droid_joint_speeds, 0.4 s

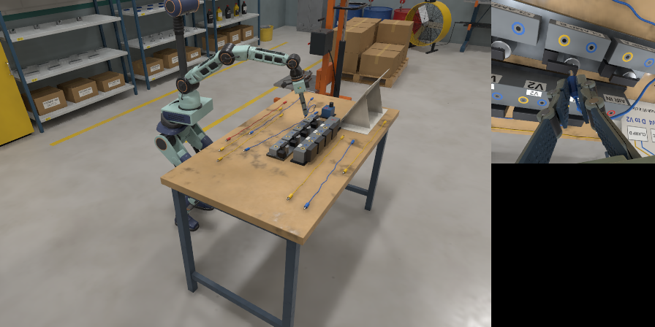R joints 7 50 20 50 -13 66 -13, 748 42 153, 26 9 -96, -35 94 -1, 13. Torso joints 280. Base. Camera 1185 -1739 944, -35 77 -53, 92 40 -2

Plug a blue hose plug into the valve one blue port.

[-0.19, 0.07, -0.21, 0.02, -0.06, -0.69, 0.59, 1.00, 0.000, 0.000, 0.000, 0.000]
